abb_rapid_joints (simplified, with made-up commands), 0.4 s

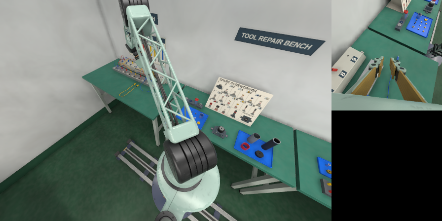R joints 34 59 74 -27 69 -39, 665 -594 977, -48 -19 -85, -35 94 -1, 26. Torso joints 224. Base. Camera 23 147 1648, 36 -52 -78, -82 -57 0
MoveAbsJ [33.5,58.8,73.6,-27.2,69.0,-39.3], v10, fine, tool0;
g_MoveTo 25.7;
Set_torso [224.0];
Set_base [0.0,0.0,0.0];

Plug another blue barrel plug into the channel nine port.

MoveAbsJ [30.3,66.5,67.5,-33.8,85.6,-31.3], v150, fine, tool0;
Set_base [0.2,0.0,0.0];
